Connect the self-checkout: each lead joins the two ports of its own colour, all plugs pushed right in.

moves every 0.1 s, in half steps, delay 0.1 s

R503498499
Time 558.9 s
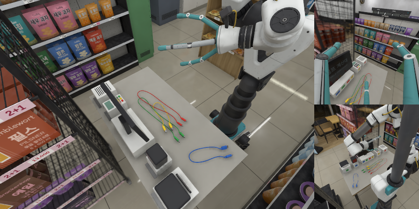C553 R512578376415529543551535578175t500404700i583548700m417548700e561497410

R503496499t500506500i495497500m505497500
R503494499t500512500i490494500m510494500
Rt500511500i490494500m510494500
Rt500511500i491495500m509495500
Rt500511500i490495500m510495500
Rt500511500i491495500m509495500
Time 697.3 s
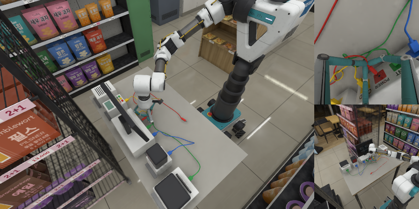C553 R475697372497600498443497418000t500495666i507506668m494499666e509635459

R494498494i489492493m510499494
R492498493t500509495i488491492m511498494
R492498493t500510494i486491491m512498493
R491498492t500511493m513497492
hold
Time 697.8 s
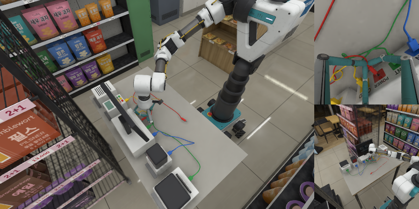C553 R474696371496600497442495418000t500495667i507505668m494498667e509635459

hold
Rm513498492
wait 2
R501496498
R507494504
R514494508
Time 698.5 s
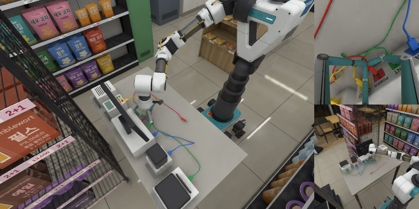C553 R474697371494600496442494419000t500495667i507505668m494498667e509635459

R519496511i486490491
R524496514t500509495i488491492m511498494
R522496515t500507496i490492494m509499495
hold
R510498506
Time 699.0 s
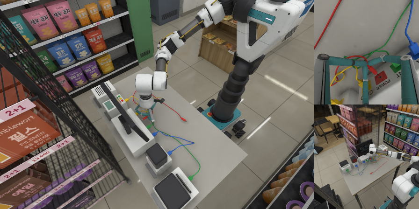C553 R477696373497600497443496418000t500496666i507506668m494499666e509636461

hold
hold
hold
hold
R497496494
R493494489500498500500
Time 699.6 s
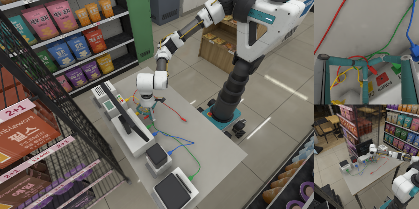C553 R478696374497600498443496418000t500496666i507506668m494499666e509636461

R489492487
R490494490
R492494491
R493496492
R495498493
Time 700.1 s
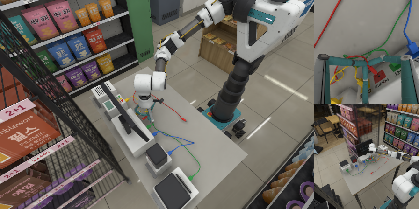C553 R475696372497600498444497417000t500496666i507506668m494499666e509635459

R497498494
R496498495
R496498495
R494498494t500508495i488491493m511498494
R492498493t500509494i487491491m512498493
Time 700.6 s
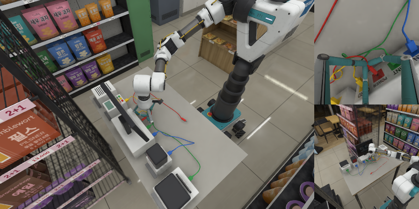C553 R475696371497600497444496418000t500495667i507506668m494499666e509635458

Rt500511493i486490490m513497492
hold
hold
hold
R493496496498496503500t500513491i483489488m516496490
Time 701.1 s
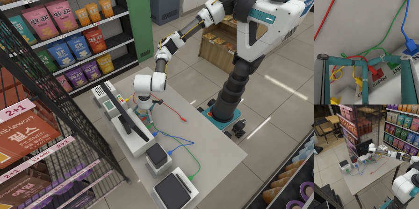C553 R474696370495600497443495418000t500495667i507505668m494498666e509635458

R492494498494496510500t500514491
R492492498488496516500
R492492498487496518500
R492490498485498519500
R491492495484500521500
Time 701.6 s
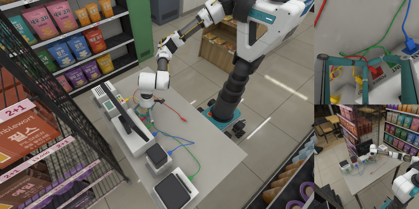C553 R473695370487599491445485418000t500495666i507505668m494498666e510637463

R491494492484500521500e502510538
R489496491485500522500
R486496488485500522500
R483494486484500521500
R481492485488500516500
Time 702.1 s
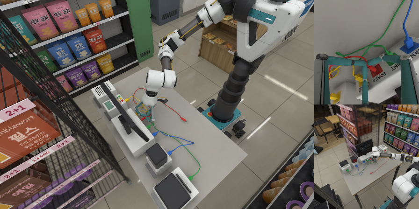C553 R471695369473594481449469420001t500494666i507504667m494497666e511640471

R478490483
hold
hold
hold
hold
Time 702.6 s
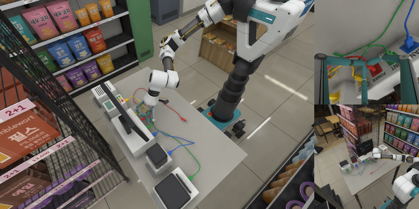C553 R470696369468592477451463421003t500492666i507502667m494495666e512642474

R486486485t500519490i481491487m518498488
R487486486t500520489i480490486m519497487
R484486484m520497487
R481486485
R479486484
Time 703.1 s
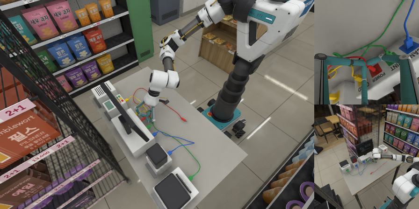C553 R471696368468592477451463421003t500492666i506502667m494495666e512642474

R479482481
R480484479
R481486477
R479488481
R476488482
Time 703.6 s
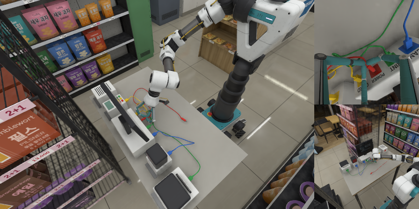C553 R471696368468592477451463421003t500491667i506501667m494494666e512642473

hold
R476480486
hold
R477478484
hold
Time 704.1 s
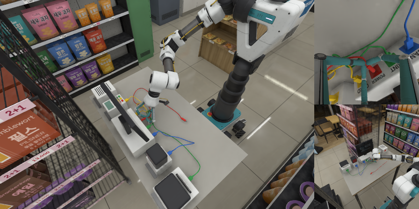C553 R471697368467592477451462421004t500491667i506501667m494494667e512642473

hold
R477478487t500523487i478490484m521497485
R478476490t500524486i477490483m522496484
R475476491
R473478487m523496484
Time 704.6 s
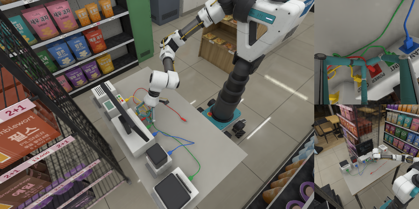C553 R471696368467592476451462421003t500491666i506501667m494494666e512642473

hold
R475480479
R477482475
R476484473
R474486476
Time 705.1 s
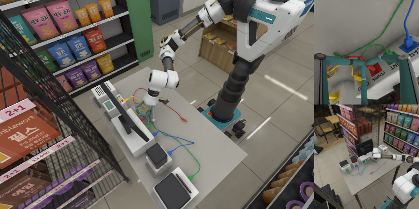C553 R470696368468592477451463421004t500490667i506500667m494494666e512642473

R472486480
hold
R473480482
R473478482
hold
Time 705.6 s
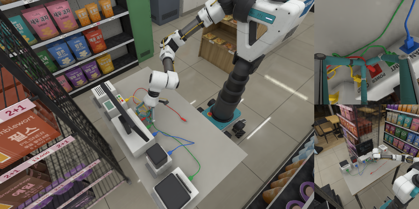C553 R470697368467592477451462421004t500490667i506500667m494493667e512642473

hold
R474478481
hold
hold
R483488486t500522488i480492486m520498486
R491498492500500500500t500521489i482493488m518500488
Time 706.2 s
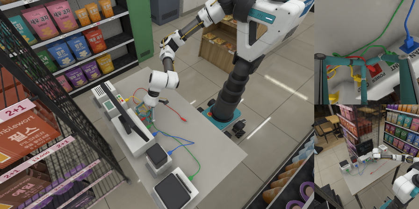C553 R470696368467592477451462421004t500490667i506500667m494493667e512642473

R497500498t500519490i483494489m517500489
R505496503t500518491i484494490m516501490
R513490510506500494500t500517492i485494491m515501491
R520488514509500489500
R523490516515500481500t500513492i486492491m514499491
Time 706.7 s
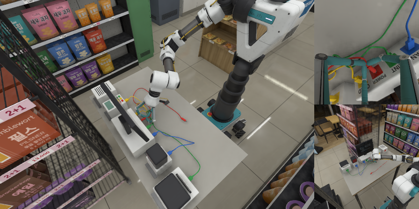C553 R471697369467591476451462421001t500493667i506503667m494497667e513643474

R527496518518500476500t500510494i488492493m512498493
R520494514514500480500t500508496i490493495m510499495
R514496508510500487500
hold
Rt500508495
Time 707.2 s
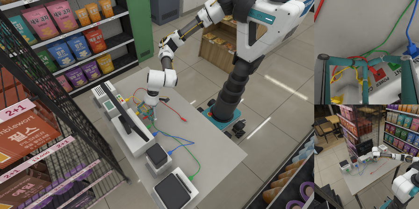C553 R475697372479596484448475418000t500495667i506506667m494499667e511641471

hold
hold
R499498495504506493500
R497498489507508488500
R495498485507508488500
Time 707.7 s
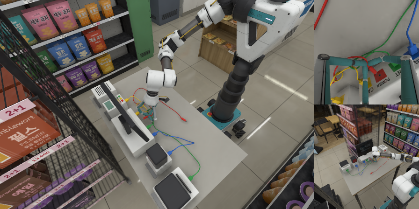C553 R476697372481597487446478419000t500495667i506506667m494499667e511640470

R495498488
R493498492
R494496494
R494498494
R496498495
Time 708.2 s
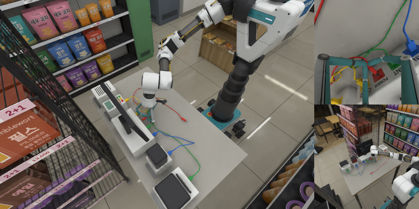C553 R474697370485598490443483420000t500495667i506506667m494499667e510639465

R496496495
R496496495
R496496495
R498498496
hold
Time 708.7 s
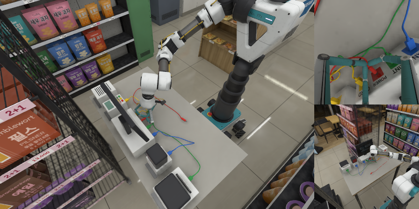C553 R473697369485598490443483420000t500495667i506506667m494499667e510639464

R499498497
Rt500509494i489492493m511498493
Rt500510494i488491493m512498493
R501496498t500511493i486490492m514497492
hold
R501494498498500503500t500513491i484489489m516495489
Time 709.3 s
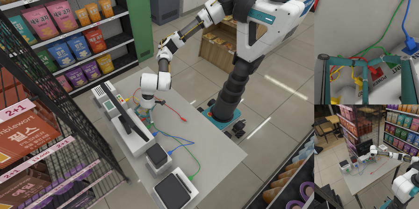C553 R473697369485598489443483420000t500495667i506506667m494499667e510639464

R497492498492500509500t500514491i483488489m517495489
R495492497488500516500
R491494495486500520500e502508533
R491494492487500518500
R488494489488500516500
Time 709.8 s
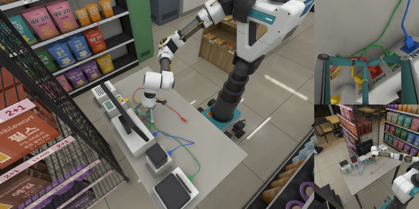C553 R472696369477596484445474421000t500495667i506505667m494499667e511640467

R484494488491502511500
R485496487
R486496488
R487494490499500502500
R487494490
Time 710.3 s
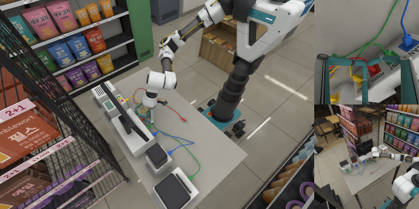C553 R470696367471594480446467422000t500494667i506504667m494497667e511641470

hold
hold
R496496495t500514491i485491490m514497490
R502496501t500508496i491495495m508500495
R505496503t500495500i503502500m496507500
R509496505t500489501i509505501m490510501
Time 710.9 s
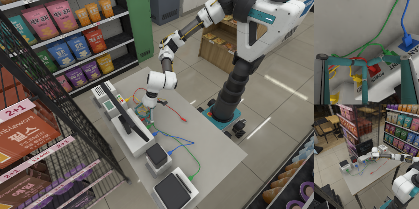C553 R470696367471593479447466422001t500494667i506504667m494497667e512641470

R512494507t500487501i510506501m489512501
R516488509m492510501
R515474511t500497500i502501500m495508501
R518456513m497506501
R530438517t500499500m499501500
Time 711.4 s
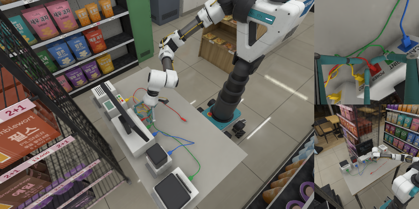C553 R472694369471594480446467423028t500481667i516510668m482512668e511641472

R544426520500498500500m502497500
R568424525504488500500m503496500
R589430530512474500500
R599446529519458499500e482474511
R593464523524446498500t500501500
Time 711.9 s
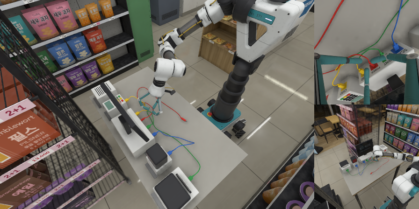C553 R483681373472594480453468418026t500480667i516510668m484510668e510639475

R582484517527438497500
R577494514527436497500
R574500512525434496500
R570504510524434495500e481466496
R567508508522432494500e476456498
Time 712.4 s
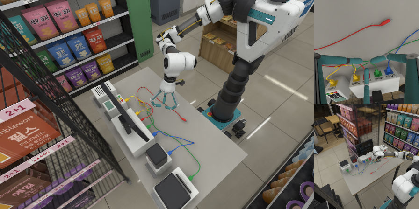C553 R499679377481597486491485402025t500481667i516510668m484510668e507634475

R562512508520432493500e477458496
R562516508518432492500
R562520505518432489500
R563524503518432489500
R564528502516432488500
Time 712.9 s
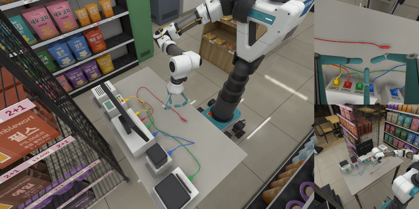C553 R512682379490599493537497407025t500481667i516510668m484510668e503628473

R564536500513434489500
R564544497511436488500
R555552492508452491500
R542554487506468494500
R527542490
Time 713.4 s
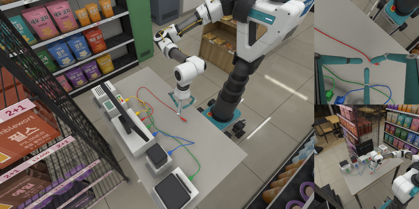C553 R524690379499600499571500430025t500481667i516510668m484510668e504629468

hold
R506508497
hold
hold
R496520479500486500500
R490540465500472500500
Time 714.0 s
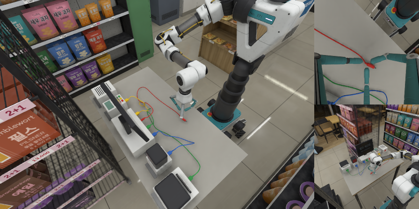C553 R526695378500600500574500433025t500481667i516510668m484510668e505631467

R490554465500472500500
R495552476
R500542491
R502530497
R503518499
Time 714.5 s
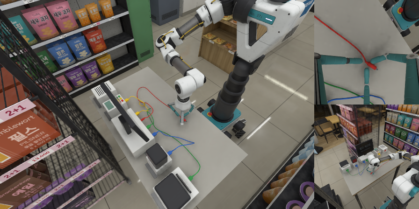C553 R525704373500600500582500443025t500481667i516510668m484510668e507633463

R503510499
hold
hold
R503504499
Rt500505501i496497500m504497500
Rt500509501
